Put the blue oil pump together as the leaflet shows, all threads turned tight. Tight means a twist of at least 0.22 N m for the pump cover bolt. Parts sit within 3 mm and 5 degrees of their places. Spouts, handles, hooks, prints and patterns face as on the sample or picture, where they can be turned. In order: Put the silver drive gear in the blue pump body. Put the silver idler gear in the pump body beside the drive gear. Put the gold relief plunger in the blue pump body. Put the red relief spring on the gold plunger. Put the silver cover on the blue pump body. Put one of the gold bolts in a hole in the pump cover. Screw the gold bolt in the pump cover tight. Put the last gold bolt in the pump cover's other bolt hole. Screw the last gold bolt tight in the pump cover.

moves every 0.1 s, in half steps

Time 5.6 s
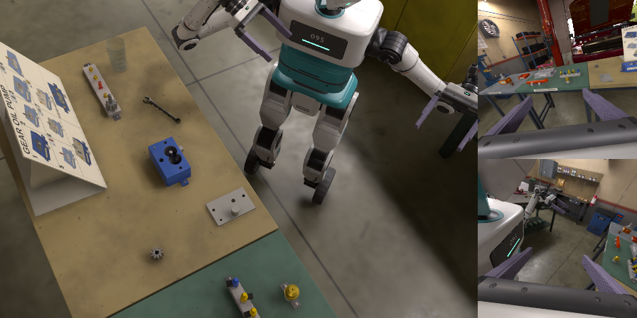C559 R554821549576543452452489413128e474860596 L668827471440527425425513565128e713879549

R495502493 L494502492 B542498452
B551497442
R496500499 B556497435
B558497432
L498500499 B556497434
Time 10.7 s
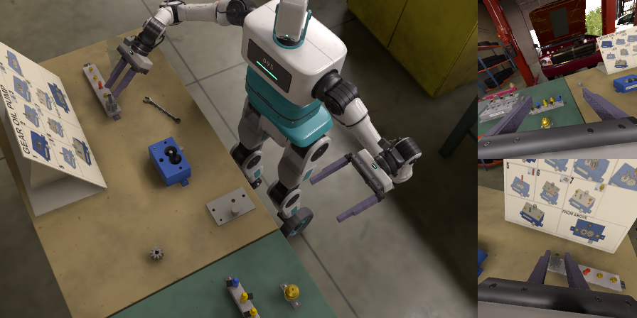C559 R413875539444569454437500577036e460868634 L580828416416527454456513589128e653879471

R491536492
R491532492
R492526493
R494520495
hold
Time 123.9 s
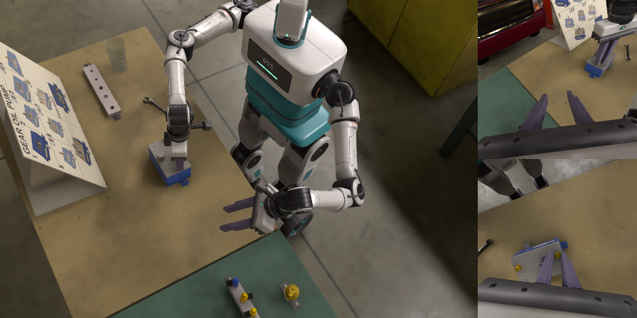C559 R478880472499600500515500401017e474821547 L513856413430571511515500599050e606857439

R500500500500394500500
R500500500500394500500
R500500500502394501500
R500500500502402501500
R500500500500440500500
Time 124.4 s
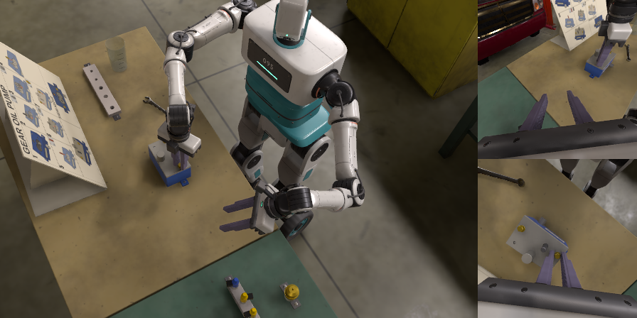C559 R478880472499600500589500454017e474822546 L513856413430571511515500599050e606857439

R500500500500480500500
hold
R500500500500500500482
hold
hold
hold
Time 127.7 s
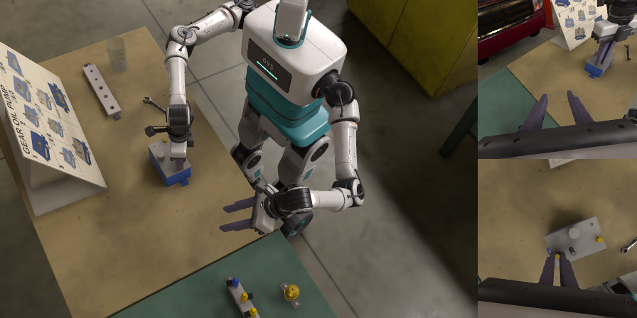C559 R478880472499600500508500600011e475816547 L513856413430571511516500599050e606857439

R500500500498606499500
R500500500498606499500
R500500500497598500510
R500500500499560502506
R500500500500520500500
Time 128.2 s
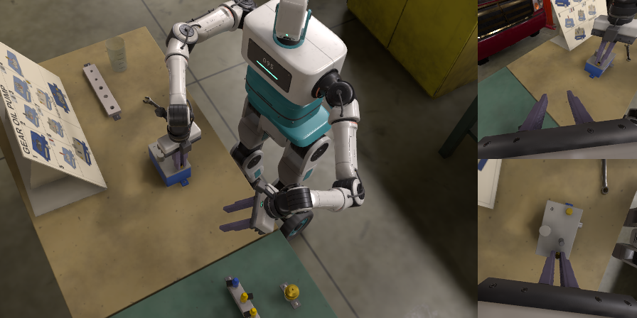C559 R478880472499600500581501558011e476814547 L513856413430571511516500599050e606857439

hold
hold
hold
hold
hold
R500500500500456500500
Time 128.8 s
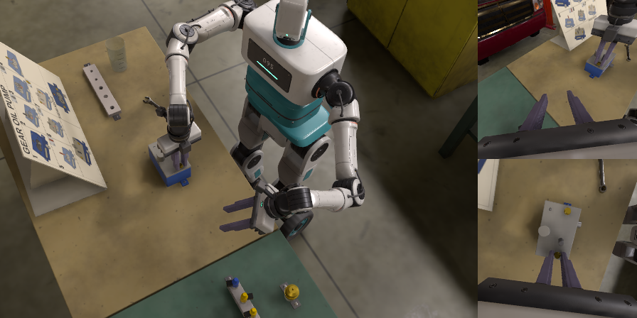C559 R478880472499600500579501561017e476814547 L513856413430571511515500599050e606857439

R500500500500410500500
R500500500502396501500
R500500500502396501500
R500502500500394500500
R500500500500394500500
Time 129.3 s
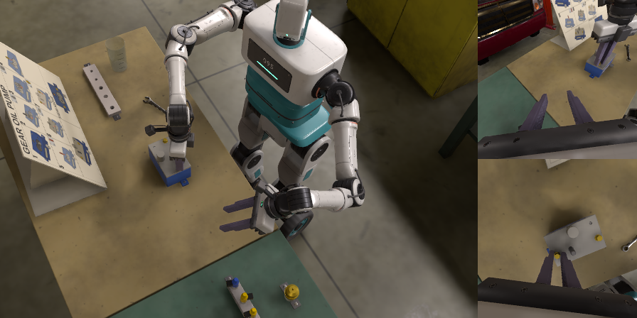C559 R478880472499600500492500600017e475816547 L513856413430571511515500599050e606857439

R500500500502396501500
R500500500502396501500
R500500500500394500500
R500500500500394500500
R500500500502394501500
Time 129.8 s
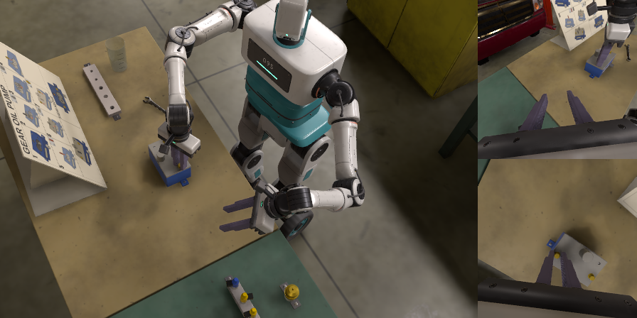C559 R478880472499600500417500555017e474818547 L513856413430571511515500599050e606857439

R501500498502394501500
R500500500502396501500
R500500500500396500500
R500500500501394498500
R500500500503394500500
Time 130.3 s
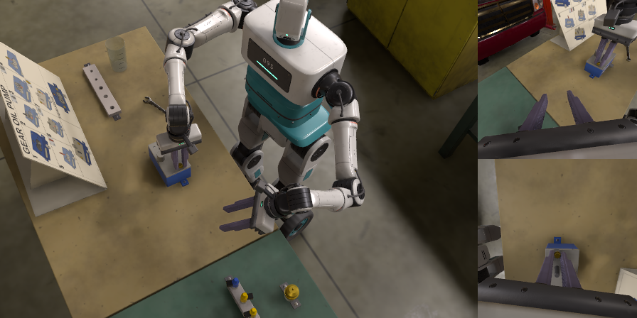C559 R478880472500600500409499459017e474820547 L513856413430571511516500599050e606857439

R500500500502396501500
R500500500500396500500
R500500500500394500500
R500500500502394501500
R500502500502394501500
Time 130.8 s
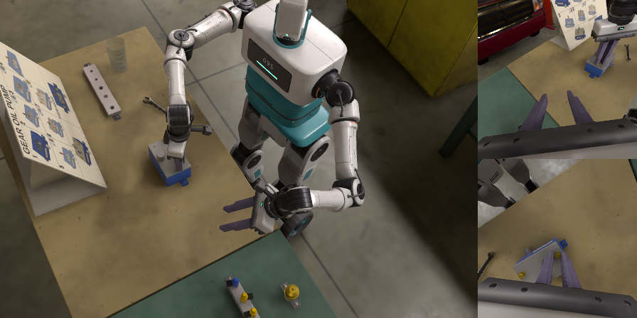C559 R478880472499600500486500401017e474821547 L513856413430571511516500599050e606857439

R500502500500394500500
R500500500500396500500
R500500500502396501500
R500500500502394501500
R500500500502402501500
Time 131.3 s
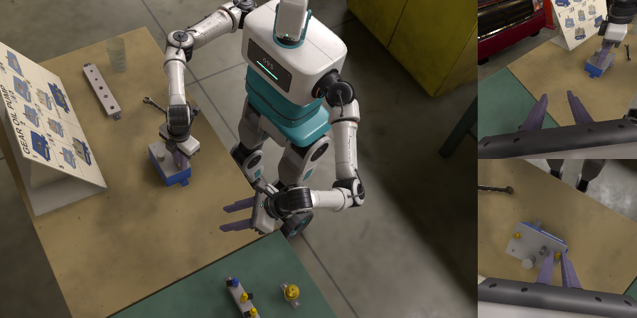C559 R478880472499600500582500443017e473822547 L513856413430571511515500599050e606857439

R500500500502440501500
R500500500500480500500
hold
R500500500500500500482
hold
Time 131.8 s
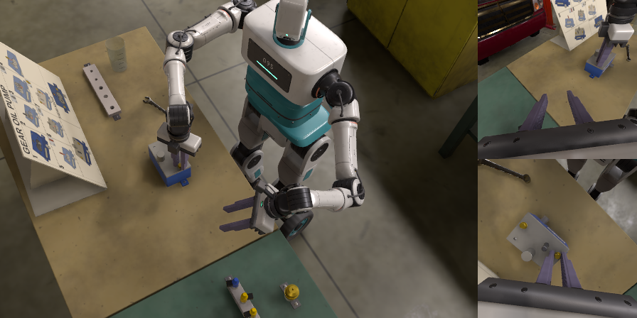C559 R478880472499600500591500458017e473822547 L513856413430571511515500599050e606857439

hold
hold
hold
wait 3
R500500500500544500500
R500500500500590500500
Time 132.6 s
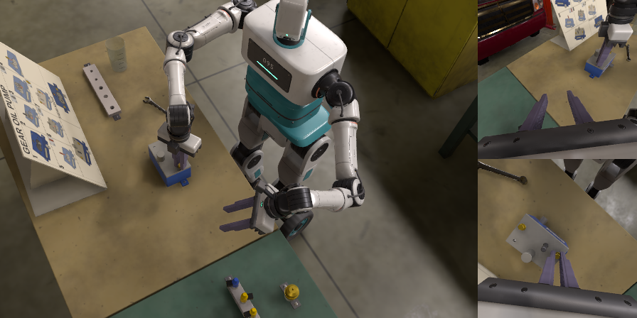C559 R478881472499600500584501446011e474822547 L513856413430571511515500599050e606857439

R500500500498604499500
R500500500498604499500
R499500502498606499500
R499500502498606499500
R499500502498604499500
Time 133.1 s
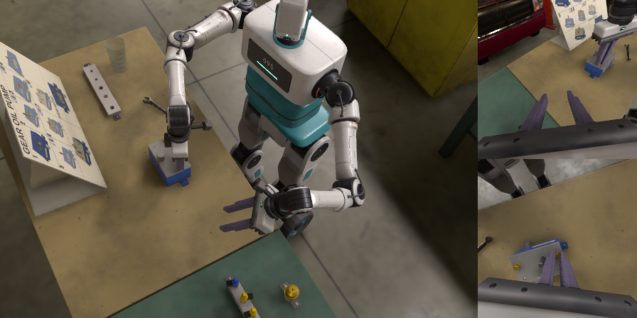C559 R478881472499600500500500400011e474822546 L513856413430571511515500599050e606857439

R499500502498604499500
R499500502497606500500e499486502
R499500502499606502500
R499500502500606500500
R499500502498606499500
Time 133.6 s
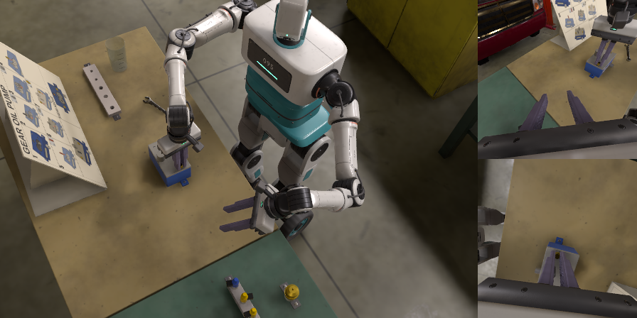C559 R478881472499600500415500447011e475819547 L513856413430571511515500599050e606857439

R499500502497604500500
R499500502499604502500
R499500502500606500500
R499500502500606500500
R499500502500606500500
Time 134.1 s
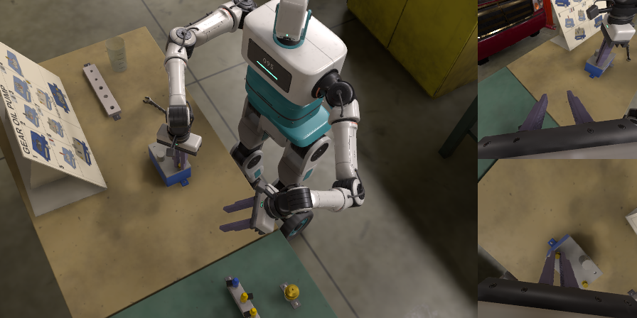C559 R478881472499600500406499534011e475818547 L513856413430571511515500599050e606857439

R499500502498606499500
R499500502497604500500
R500500500499604502500
R500500500500606500500
R500500500498606499500
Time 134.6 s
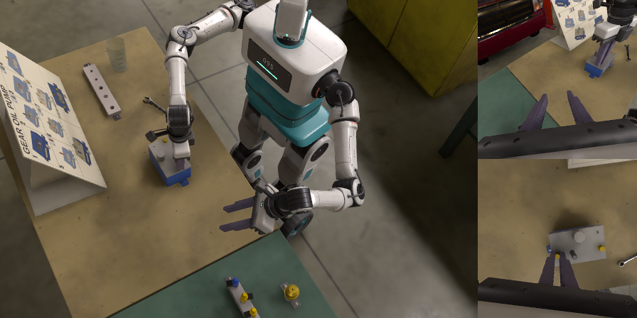C559 R478881472499600500488500599011e475817547 L513856413430571511516500599050e606857439

R500500500498604499500
R500500500498604499500
R500500500498606499500
R500500500497598500510
R500500500499560502506
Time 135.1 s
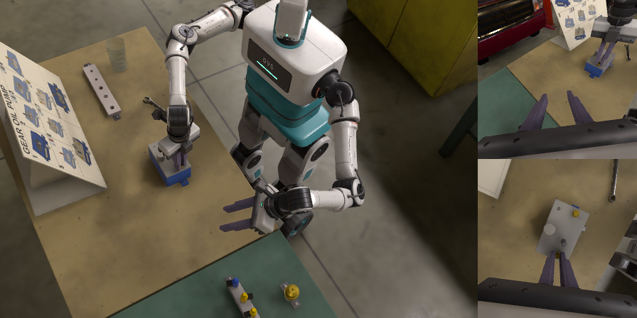C559 R478881472499600500576501565011e475815547 L513856413430571511516500599050e606857439

R500500500500522500500
hold
hold
hold
hold
hold
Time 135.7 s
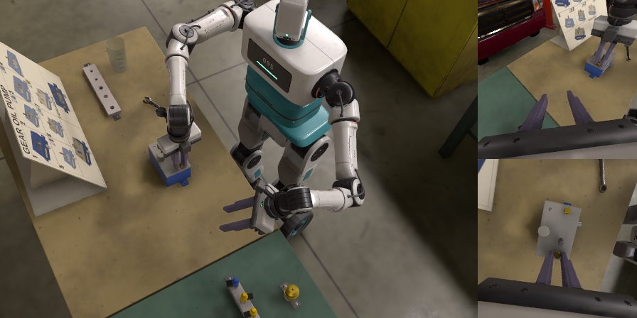C559 R478881472499600500582501557017e476815547 L513856413430571511515500599050e606857439

R500500500500454500500
R500500500500410500500
R500500500500396500500
R500500500502396501500
R500500500502394501500
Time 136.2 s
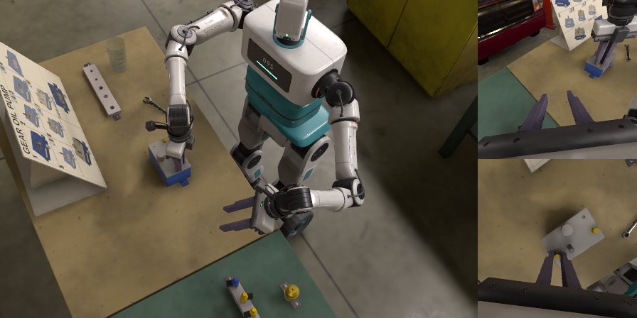C559 R478881472499600500512500599017e475816547 L513856413430571511515500599050e606857439

R500500500500394500500
R500500500500394500500
R500500500502394501500
R500500500502396501500
R501500498500396500500
